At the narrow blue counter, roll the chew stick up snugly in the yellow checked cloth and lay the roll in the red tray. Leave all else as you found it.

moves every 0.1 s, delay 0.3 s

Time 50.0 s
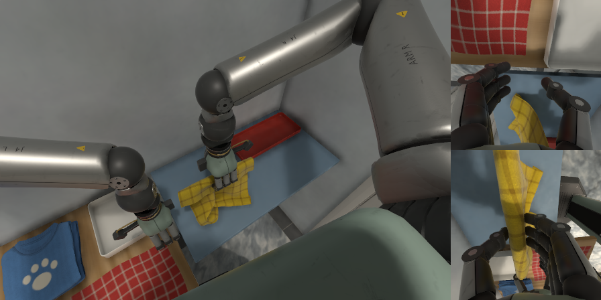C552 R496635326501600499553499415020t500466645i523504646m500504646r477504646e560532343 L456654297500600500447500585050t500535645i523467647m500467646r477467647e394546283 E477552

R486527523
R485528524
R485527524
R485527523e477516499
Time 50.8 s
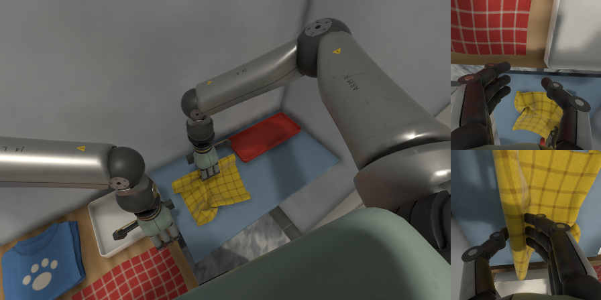C552 R483661348501600499553499415020t500466645i523504646m500504646r477504646e545548345 L456655297500600500447500585050t500535645i523467647m500467646r477467647e394546283 E477552

R494511510
R496507507m500492496
R498503503t500516497i500499498m500499498r500499498
Rt500510499i500512500m500512500r500512500
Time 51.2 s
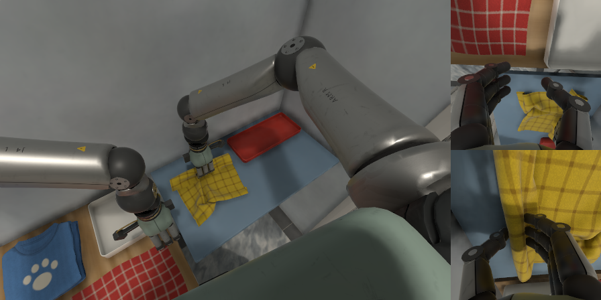C552 R478670356501600499553499415020t500466645i523504646m500504646r477504646e537555343 L456655297500600500447500585050t500535645i523467647m500467646r477467647e394546283 E477552

Rt500506500i500516500m500519500r500521500
Ri500520500m500520500r500520500
Ri500515500m500515500
Ri500508500m500507500r500506500
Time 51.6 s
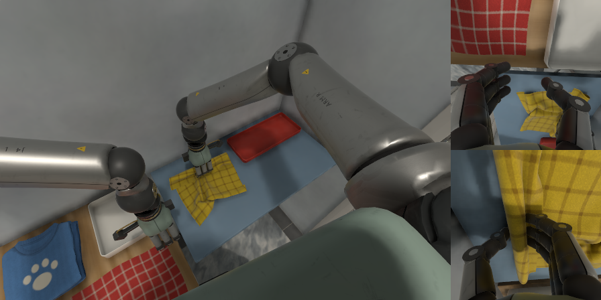C552 R476672358501600500553499415021t500469645i523508646m500507646r477507646e535557343 L456655297500600500447500585050t500535645i523467647m500467646r477467647e394546283 E477552

Ri500502500
hold
hold
hold
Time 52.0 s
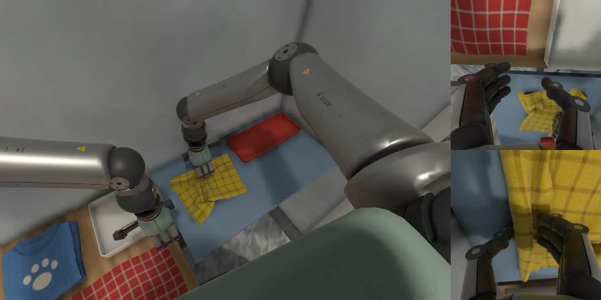C552 R476672358501600500553500415036t500472645i523526646m500526646r477526646e535557343 L456655297500600500447500585050t500535645i523467647m500467646r477467647e394546283 E477552

hold
R501500499
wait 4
R501493499t500496500i500504500m500504500r500504500 Lt500503500i500497500m500497500r500497500
R501486499t500492500i500508500m500507500r500508500
R501479499t500490500i500510500m500509500r500509500
R504476497i500507500r500507500 L502500500
R515481492 L509503507
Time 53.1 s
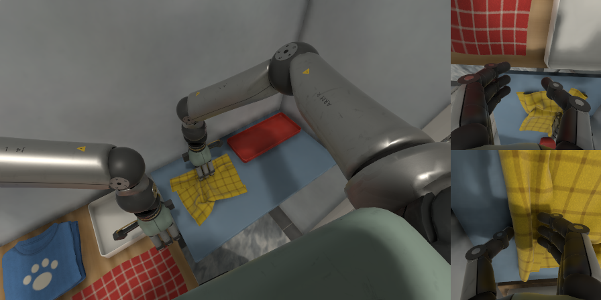C552 R477672358501600500553500415037t500472645i523527646m500527646r477527646e536556343 L456655297500600500447500585051t500535645i523467647m500467646r477467647e394546283 E477552

R527490487 L516506514
R536496484 L520507518
R541499483 L521508520500500500500e521506513
R543501482499500499500e535495500 L520508519e522504513
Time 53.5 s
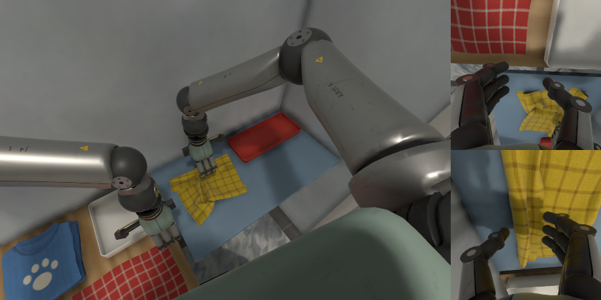C552 R480663357501600500553500415054t500463645i523535646m500535646r477535646e541550344 L458655299500600500447500585055t500537645i523465647m500465646r477464647e396547284 E477552

R542501481 L519507518499500500500e520507512
R541500480e540503497 L519507518e521509511
R541501480e543510494 L518508517500500499500e521507510
R533500485 L515506515e516506507
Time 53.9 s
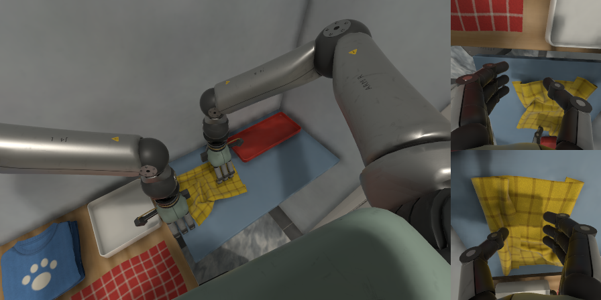C552 R496662350501600500553499415055t500462645i523536646m500536646r477536646e556547345 L466658307500600500447500585055t500537645i523465647m500465646r477464647e405549290 E477552

R523500489 L510504510
R511499494 L505502504
R503499497499500499500
L499499499
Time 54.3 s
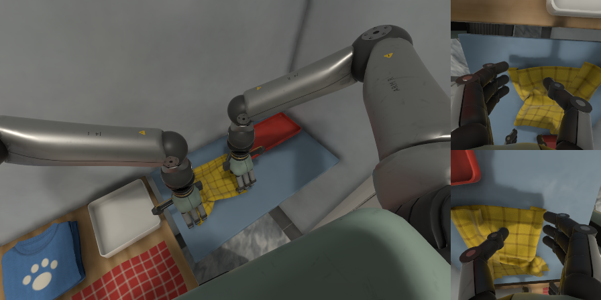C552 R513663343501600499553499415055t500462645i523536646m500536646r477536646e573549343 L474662315501600499447502585055t500537645i523465647m500465646r477464647e413552294 E477552

hold
R499500499 L500500500
R495504500 L501505502
R490510501 L502511505
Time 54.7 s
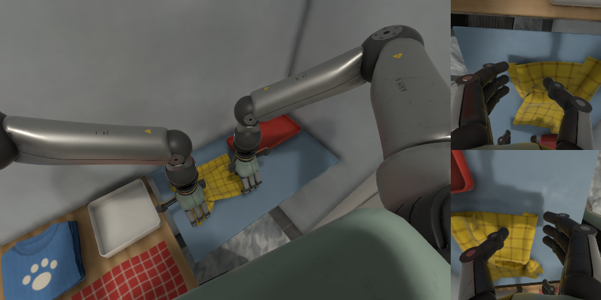C552 R516663341501600498553498415055t500462645i523536646m500536646r477536646e576549342 L475663316501600499447502585055t500537645i523465647m500465646r477464647e415553294 E477552

R486516502 L502518507
R484519503t500501500 L502521507
R488517502 L501517504500500500500t500499500i500501500m500501500r500501500
R494513500t500502500i500499500m500499500r500498500 L499511501i500502500r500502500
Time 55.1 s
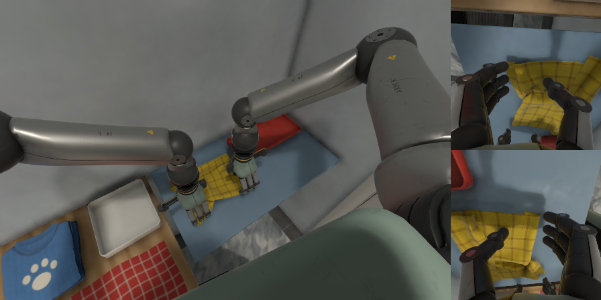C552 R514665342502600498553498415055t500462645i523536646m500536646r477536646e573551343 L476665318501600499447501585055t500537645i523465647m500465646r477464647e416555295 E477552

R499507500r500499500 L499505501i500501500r500501500
R499503500t500505500i500497500m500497500r500497500 L498503500t500495500i500503500m500503500r500503500
R499503501t500510499i500494500m500494500r500494500 L498503501t500490498i500506499m500505499r500506499
R498503502t500513498i500492499m500493499r500493499 L497503502t500486498i500508499m500507499r500508499
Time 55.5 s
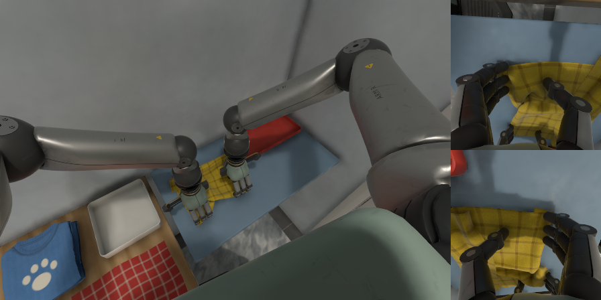C552 R509672343502600498553498415054t500464644i523536646m500536646r477536646e567555344 L476672320501600499447502585054t500537645i523465647m500465646r477465647e419560295 E477552

R498503502t500513498i500492499m500493499r500493499 L497502502t500487498i500508499m500507499r500508499
R499503501t500511498i500492499m500493499r500493499 L497502502t500490498i500507499m500507499r500507499
R499502501t500508499i500493500m500493500r500493500 Lt500492499i500507500m500507500r500507500
R499502501t500507499i500493500m500493500r500493500 L498501501500500500500t500493499i500506500m500506500r500506500
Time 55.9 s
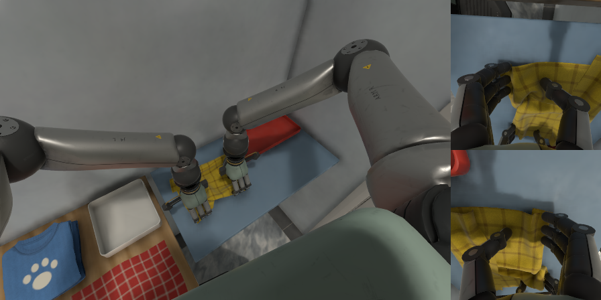C552 R508672345501600499553498415043t500470644i523532646m500531646r477531646e567556344 L476672322501600499447502585043t500530643i523469646m500469646r477469646e419560296 E477552

R498502502t500506499i500494500m500494500r500494500 L497501502t500494499i500505500m500505500r500505500
R498502502t500506499i500495500m500495500r500495500 L497501502t500494499i500505500m500505500r500505500
R498501502t500505499i500495500m500495500r500495500 L497501501t500495499i500505500m500505500r500505500
R498501502t500502500m500497500r500497500 L497501501t500495500i500505500m500504500r500505500
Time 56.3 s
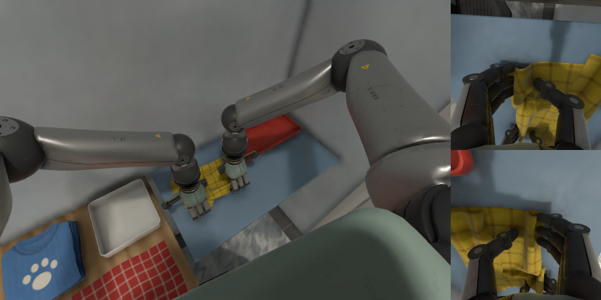C552 R508673346502600498553498415025t500481642i523523645m500523645r477524645e566556345 L475672322501600498447502585025t500519642i523477645m500477645r477477645e419560296 E477552

R498501502t500494504i500503502m500503502r500502502 L497501502t500496500i500504500m500504500r500504500
R498501501t500496504i500501502m500501502r500500502 L497501502t500496500i500504500m500504500r500504500
R498501502t500498503i500499502m500499502r500498502 L497501501t500496499i500504500m500504500r500504500
Rt500501502m500497501 L498500501t500496499m500503500
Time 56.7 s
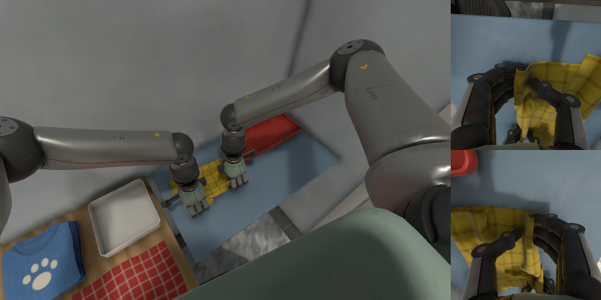C552 R507673347502600498553497415014t500486641i523518644m500518645r477518645e565556345 L475673323502600498447502585014t500514641i523483645m500482645r477482645e419560296 E477552

R499503501i500496500m500496500r500495500 Lt500496499i500503500m500503500r500503500
Ri500499500m500499500r500499500 Li500503500m500503500r500503500
Rt500505498i500497499m500497499r500496499 L499500499t500497500r500503500
Rt500509496i500495498m500494498r500494498 Li500503500m500503500r500503500
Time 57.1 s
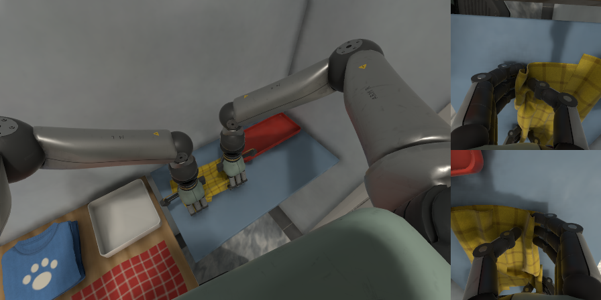C552 R506672348502600498553498415015t500484644i523518646m500518647r477517647e564556345 L474673325501600498447502585005t500510641i523487645m500487645r477487644e419560296 E477552

Rt500510496i500494499m500494498r500493498 Lt500497500
Li500502500m500503500r500502500
Ri500497500m500497500 Lt500497499i500502500m500504500r500502500
Rt500504499i500498500m500497500r500498500 L499501499t500496499i500502500r500502500
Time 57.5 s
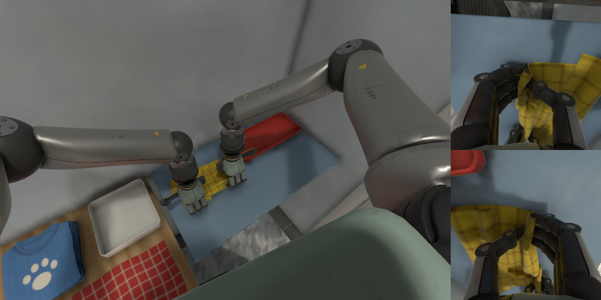C552 R506672348501600498553498415007t500489643i523514645m500514645r477513646e564556345 L474673325501600498447502585000t500507641i523490644m500489645r477490644e419560296 E477552

Li500502500r500502500
Rr500498500 L499501499i500502500m500505499r500502500
Rt500505498i500499500m500496499 Lt500495499r500502500
Li500502500
Ri500499500 Lt500495498m500506499r500502500
Ri500499500 Lt500494498
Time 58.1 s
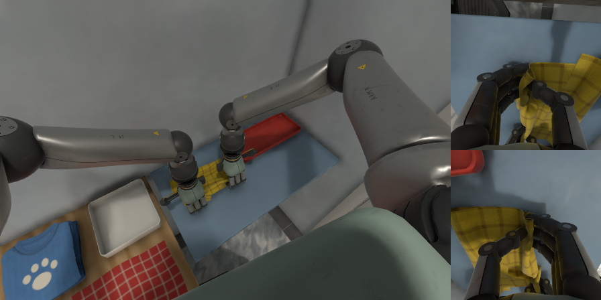C552 R506673348502600498553498415000t500494641i523509644m500511645r477507645e564556345 L474672325501600499447502585000t500506641i523494645m500489645r477493644e419560296 E477552

Li500502499m500507498
Lr500502499
Rm500495499 Lm500508498
Li500501500
Rr500498499
Lt500494497
R503499496 L501500495
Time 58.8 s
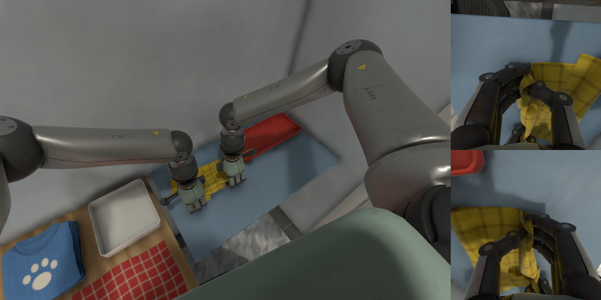C552 R506673348502600498553498415000t500495641i523508644m500511645r477507645e564556345 L474672325501600499447502585000t500506642i523496644m500489646r477496644e419560296 E477552

R507496491501500501500 L503496489501500501500
R513491484502500501500t500505498m500495499 L506490481502500502500
R518485477504500502500i500499500 L510484474504500502500
R519482477t500505498e524488495 L510481473t500493497e500487501
R515481483502500501500r500499500 L508480476502500501500
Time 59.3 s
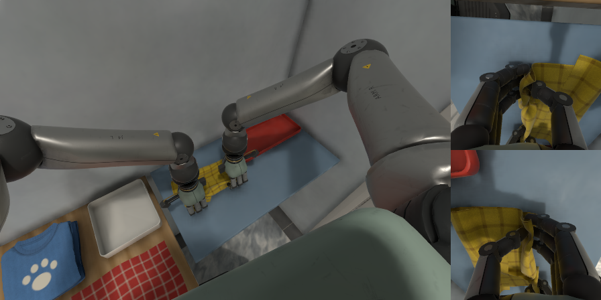C552 R508672345501600499553499415000t500495641i523507644m500511645r477505644e567556344 L475671322500600499447501585000t500506642i523497644m500489647r477496644e419559295 E477552

R504480497499500499500m500494498 L501479490500500500500
R491478515496500497500t500505498 L490477510497500498500i500501500m500509497
R481477528494500496500 L482476525495500497500r500501500
R478479531494500496500i500499500 L479478530494500497500
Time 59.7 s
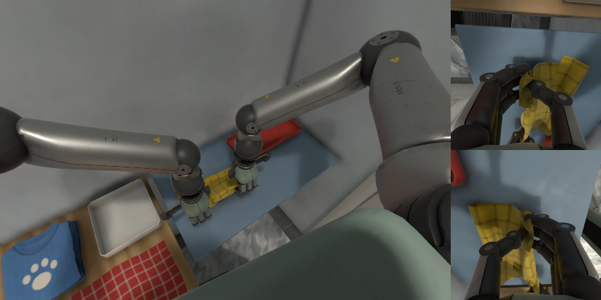C552 R515664338499600503553503415000t500495642i523507644m500512646r477505644e576551342 L478663312498600503448496585000t500505642i523497644m500489647r477496644e418554296 E477552

R478486532494500497500m500493498 L479483531495500497500
R479496533495500497500 L480488532496500497500
R480507532495500497500e456507504 L479497532496500497500
R480515530495500497500t500506497r500499500e452512502 L478507532495500497500
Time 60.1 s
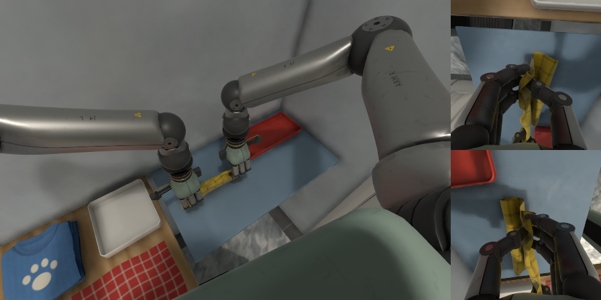C552 R508655350504600495553493415000t500496642i523506644m500512646r477505644e570546343 L471654323502600496447504585000t500505642i523498644m500488647r477497644e413548293 E477552

R483520526495500497500 L479515531495500497500
R487522519497500497500 L482520527496500498500
R491520514498500498500 L486522522497500498500
R495516508499500499500 L490523515497500498500
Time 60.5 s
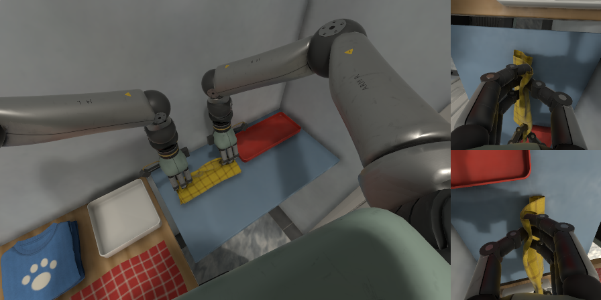C552 R500659364509599486552484416000t500496642i523506644m500512646r477505644e553547345 L463653337507599489448513584000t500505642i523498644m500488647r477497644e413547294 E477552

R496510504 L492521511
L494517508499500499500
R500500499500500500500t500504498m500494498r500501500 L496510504t500495497i500499500m500508497r500499500
Rt500497500i500504501m500498499r500505501 Lt500502500i500494501m500503498r500494501
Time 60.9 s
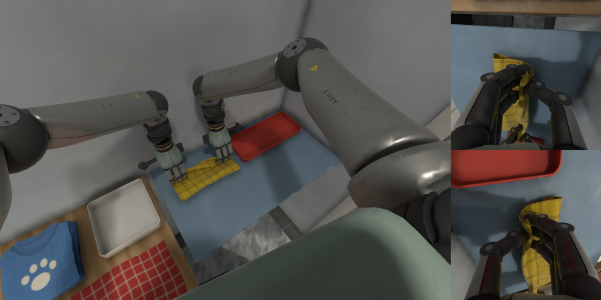C552 R496667369511598482552479417000t500496642i523506644m500512646r477504644e539555344 L457663346510598483448520583000t500505642i523498644m500488647r477497644e422555296 E477552

Rt500490502i500509502m500503500r500510502 L499500499t500510502i500488502m500498499r500489502
Rt500487503i500510502m500504500r500511502 Lt500512503i500488503m500495500r500488503
Rt500488503i500507502m500505501 Lt500512503i500491502
Rt500493502r500504501 Lt500507502
